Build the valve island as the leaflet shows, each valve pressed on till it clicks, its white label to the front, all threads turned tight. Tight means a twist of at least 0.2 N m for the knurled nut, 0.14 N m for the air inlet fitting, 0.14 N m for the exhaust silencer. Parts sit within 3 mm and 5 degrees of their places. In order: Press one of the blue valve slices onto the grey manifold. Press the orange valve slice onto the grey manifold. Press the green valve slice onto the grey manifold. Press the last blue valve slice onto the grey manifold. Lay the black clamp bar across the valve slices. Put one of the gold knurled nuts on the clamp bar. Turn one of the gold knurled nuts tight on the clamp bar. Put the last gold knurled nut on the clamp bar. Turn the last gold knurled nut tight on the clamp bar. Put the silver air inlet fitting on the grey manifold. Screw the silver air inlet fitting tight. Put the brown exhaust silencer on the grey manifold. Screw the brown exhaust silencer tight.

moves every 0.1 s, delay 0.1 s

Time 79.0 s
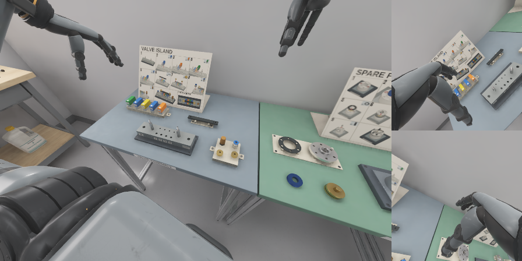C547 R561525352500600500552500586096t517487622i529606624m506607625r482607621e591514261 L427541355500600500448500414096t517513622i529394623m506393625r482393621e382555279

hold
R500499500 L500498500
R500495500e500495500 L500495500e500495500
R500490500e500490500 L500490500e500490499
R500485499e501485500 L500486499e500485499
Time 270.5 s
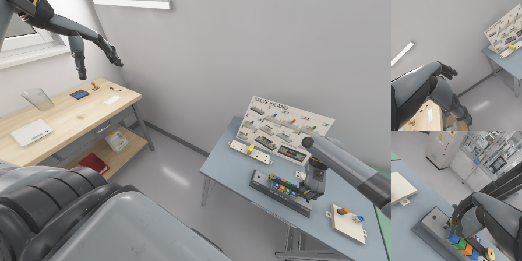C547 R621652298501600500459501409018t516530623i525564624m506563624r487540564e610574242 L426541355500600500448500415096t517513622i529394623m506393625r482393621e382555279

hold
Rr500500497
R500500500500504500500t505533486i499484494m500486493
R500500500500511500500t504528490i499486496m500488495r500501497
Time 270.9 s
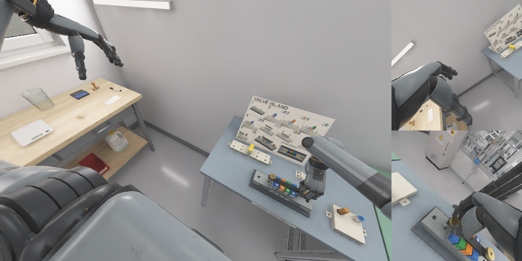C547 R621652298501600500459501409018t516529623i525564625m506563624r487541560e611574243 L426541355500600500448500415096t517513622i529394623m506393625r482393621e382555279

R500500499500516500500t504527490
R500500500500518500500r500501498
R499500500500514500500t505528490r500501499
R499500500501507500500t506530489i499486495m500487494r500501499
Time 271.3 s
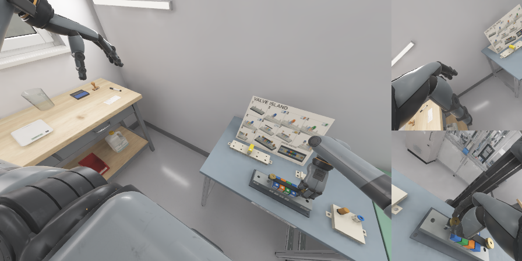C547 R621652299501600500439500421017t514530623i525563625m506563624r487542557e611574242 L426541355500600500448500415096t517513622i529394623m506393625r482393621e382555279

Rt507532487i499485494m500486493
Rt508535485i499483494m500484493
Rt508538483i499482493m500483492
R499500500500504500500
R500500500500511500500
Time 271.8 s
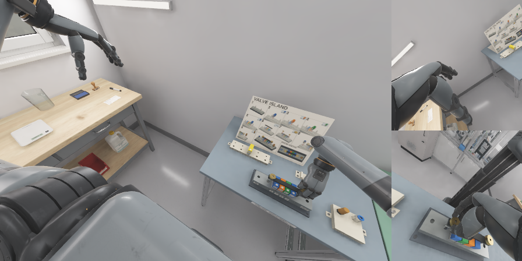C547 R621652298501600501436501423017t514530623i525563624m506563624r486543557e611574241 L426541355500600500448500415096t517513622i529394623m506393625r482393621e382555279

R500500500500516500500t509537483
R499500500500517500500
R499500500501513500500
R499500500501507500500
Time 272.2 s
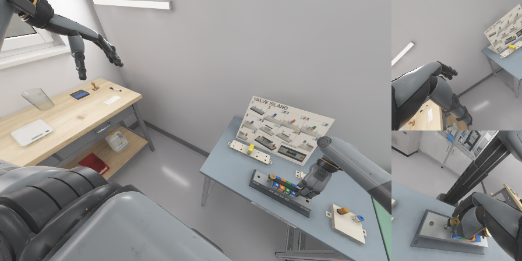C547 R622652298501600500422501437017t514530623i525563624m506563624r486543557e612575239 L426541355500600500448500415096t517513622i529394623m506393625r482393621e382555279

hold
hold
R499500500500507500500
R500500500500514501500
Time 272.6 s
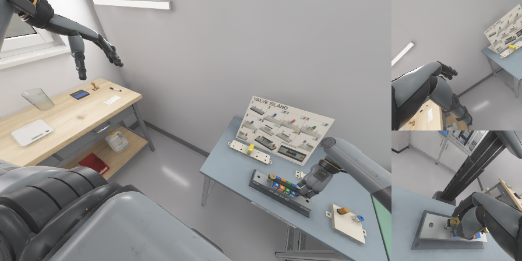C547 R621652298501600501419501442017t514530623i525563624m506563624r486543557e612575238 L426541355500600500448500415096t517513622i529394623m506393625r482393621e382555279

R500500500500517501500e504498491
R499500500500517500500t510537483
R499500500500511500500
hold
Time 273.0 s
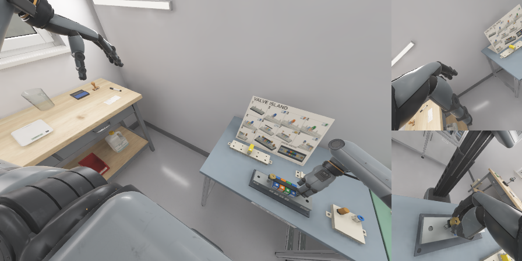C547 R621652298501600500408501461016t514530623i525563624m506563624r486543557e614575234 L426541355500600500448500415096t517513622i529394623m506393625r482393621e382555279

hold
R499500501500508500500
R499500501501515500500
R499500501501517500500
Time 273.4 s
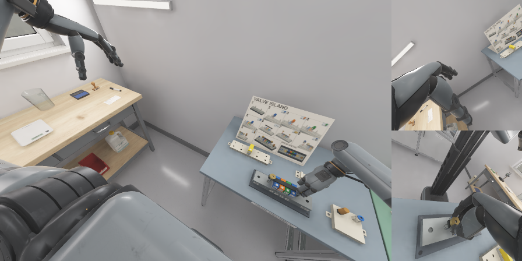C547 R621652298500600500405500468016t515530623i525563624m506563624r486543557e614575233 L426541355500600500448500415096t517513622i529394623m506393625r482393621e382555279

R499499501500517500500
R500500501500511500500
Rt511537482
hold
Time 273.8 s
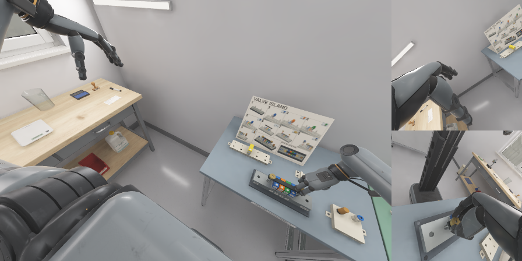C547 R621652298500600500401500489016t514530623i525562624m506563624r486543557e616575228 L426541355500600500448500415096t517513622i529394623m506393625r482393621e382555280

hold
R500499502500508500500
R500499502500515500500
R499500502501518500500
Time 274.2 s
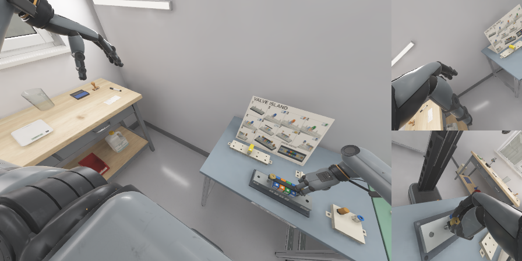C547 R621652298500600500400500493016t515531623i525563624m506563624r486543557e616575227 L426541355500600500448500415096t517513622i529394623m506393625r482393621e382555279

R500499502501517500500e505496484
R500499503501512500500
hold
Rt512537483m500482491
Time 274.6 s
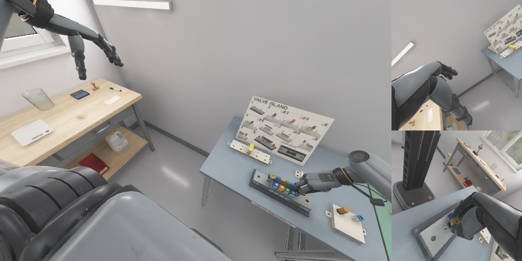C547 R621652298500600500401500515016t514531623i525562624m506563624r486543557e618574221 L426541355500600500448500415096t517513622i529394623m506393625r482393621e382555280

hold
R500499503500502499500
R500500503500508499500
R500500503500515500500
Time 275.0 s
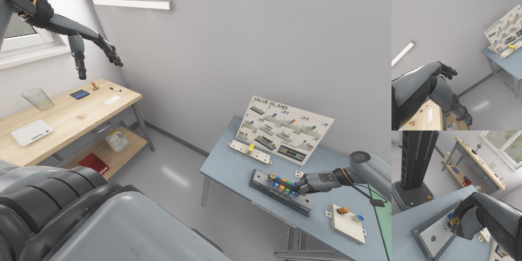C547 R621652298500600500401500516016t515531623i525562624m506563624r486543557e618574221 L426541355500600500448500415096t517513622i529394623m506393625r482393621e382555280

R500499503501518500500
R500499503501517500500
R501499503501512500500
hold
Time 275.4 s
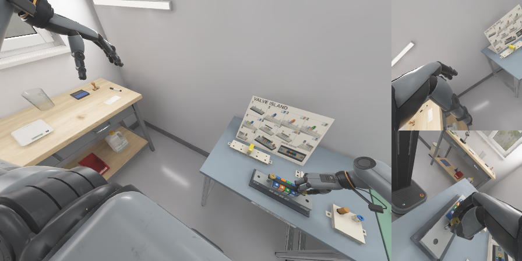C547 R621652298500600500407500537016t514530623i525562624m506563624r486543557e619573215 L426541355500600500448500415096t517513622i529394623m506393625r482393621e382555280

Rt513537482
hold
R501499504500502499500
R501499504500508499500
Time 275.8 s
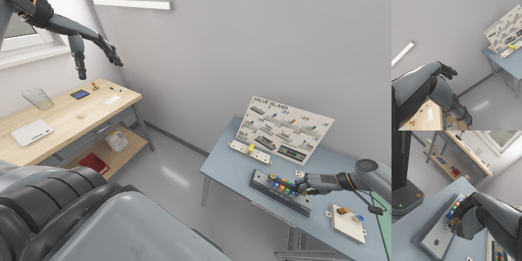C547 R621652298500600500408500540016t514530623i525562624m506564624r486543557e619573214 L426541355500600500448500415096t517513622i529394623m506393625r482393621e382555280

R501499504501513500500
R501499503501516500500
R502499503501517500500e503492488
R502500504501517500500
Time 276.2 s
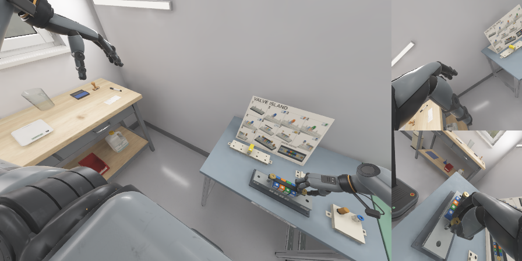C547 R621652298500600500416500555016t514530623i525562624m506564624r486543557e620573210 L426541355500600500448500415096t517513622i529394623m506393625r482393621e382555280

R502499504501516499500
R502499504501511499500t515538482m500481491
hold
Rt505533484i499487495m500480490
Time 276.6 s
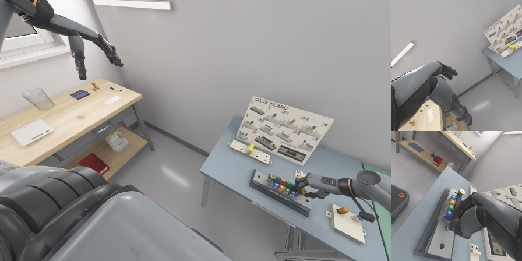C547 R621652298500600500426500568009t525535622i525558623m506564624r486543557e621570206 L427541355500600500448500415096t517513622i529394623m506393625r482393621e382555280

Rt493522488i499487495m500482492
R508499502500501499500t494517491
R509499498t493506497i499492497m500495497r500499502 L504499499
R510499498t492487504i500504500m500508501r500498506
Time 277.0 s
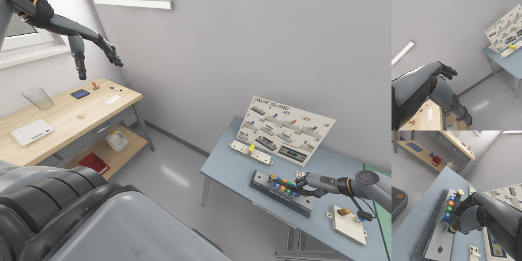C547 R620652298499600500427499568000t529551617i525558623m506556622r486542557e621570205 L427541355500600500448500414096t517513622i529394623m506393625r482393621e383555279

Rt491472507i501513501m500516503r500499506
Rt490467508i501512501m500516503r500499506
Rt488462508r500499505
Rt486460506m500503500
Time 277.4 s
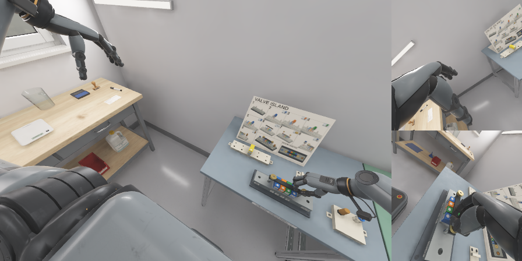C547 R619652299499600500427499569010t528545618i526571625m506571625r487540564e621570205 L427541355500600500448500415096t517513622i529394623m506393625r482393621e383555279

Rt484458504r500500502
Rt483456502
Rt481457500
Rt485480498
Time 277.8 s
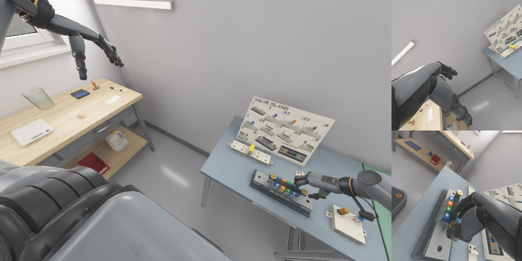C547 R622651298501600501428500569047t516509624i526572625m506573625r487540567e622569205 L427541355501600500448500414096t517513622i529394623m506393625r482393621e383555280

R501502502t501513501 L501500501
R497499502t507521502
R496498501t508519501 L493500499
hold
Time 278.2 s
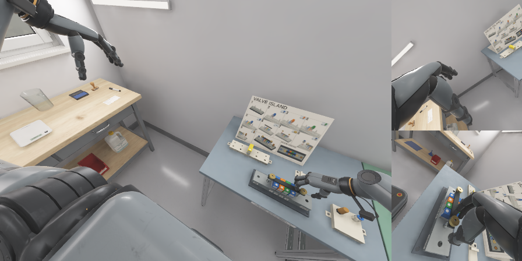C547 R621652299500600500427500569042t514514624i526572625m506573625r487540567e620570205 L426541355500600500448500415096t517513622i529394623m506393625r482393621e382555279

Rt502504500
hold
R503501499
R503501498 L500501501
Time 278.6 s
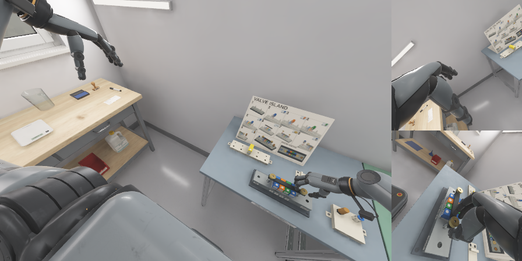C547 R621652299500600500427500569036t517521623i526572625m506573625r487540567e620570205 L426541355500600500448500415096t517513622i529394623m506393625r482393621e382555279

hold
hold
hold
hold
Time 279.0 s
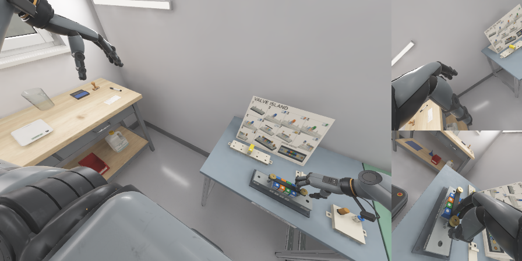C547 R622652298500600500427500569036t517521623i526572625m506573625r487540567e621570205 L426541355500600500448500415096t517513622i529394623m506393625r482393621e382555279

R501496500
R500491500
R500488500t500504500i500498500m500498500r500500499
R501488499500501500500t500501500i500499500m500499500r500501500
